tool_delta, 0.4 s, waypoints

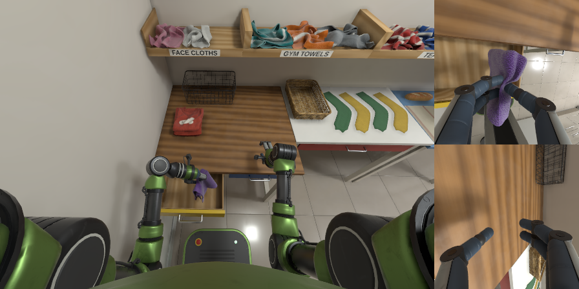R 247 767 458, -9 62 78, 1 -78 62, 43, tips 0 -31 146, 12 30 147, -12 30 147. L -84 744 281, 30 95 12, 95 -29 -5, 2, tips 0 4 142, 12 -13 146, -12 -15 143. Base. Head 0 57. Camera 1639, 0 84 54, 100 0 0

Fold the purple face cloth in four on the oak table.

R500500500500500500501t500500500i500500500m500500500 L487491546491498499499t500477486i500525488m500513496 B500500500 E500500
